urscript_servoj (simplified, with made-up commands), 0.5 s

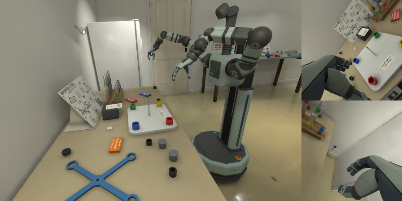R joints 146 45 34 53 70 -18 -58, 543 -541 316, -1 0 -100, 85 -52 -1, 36, tips 13 15 104, 20 63 105, 5 63 105, -9 34 55. L joints 154 47 57 116 71 -11 -25, 473 234 294, 0 0 -100, -100 0 0, 81, tips 13 10 103, 18 -89 104, 3 -89 105, -11 -90 102. Torso joints 595. Base. Camera 750 1047 521, -10 -91 -40, -99 13 -5
right: servoj([2.5448, 0.7912, 0.5958, 0.9294, 1.2193, -0.3080, -1.0122])
right: rq_move(142)
right: set_thumb([0.013, 0.015, 0.104])
right: set_index([0.020, 0.063, 0.105])
right: set_middle([0.005, 0.063, 0.105])
right: set_ring([-0.009, 0.034, 0.055])
left: servoj([2.6904, 0.8248, 0.9906, 2.0160, 1.2375, -0.1904, -0.4398])
left: rq_move(0)
left: set_thumb([0.013, 0.010, 0.103])
left: set_index([0.018, -0.089, 0.104])
left: set_middle([0.003, -0.089, 0.105])
left: set_ring([-0.011, -0.090, 0.102])
set_torso([0.595])
set_base([0.000, 0.000, 0.0000])

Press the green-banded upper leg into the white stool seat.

right: servoj([2.2824, 0.6060, 0.2783, 0.4032, 1.0371, -0.7530, -1.0076])
right: rq_move(140)
right: set_thumb([0.013, 0.015, 0.105])
right: set_ring([-0.009, 0.034, 0.056])
left: servoj([2.6935, 0.8262, 0.9917, 2.0188, 1.2396, -0.1920, -0.4386])
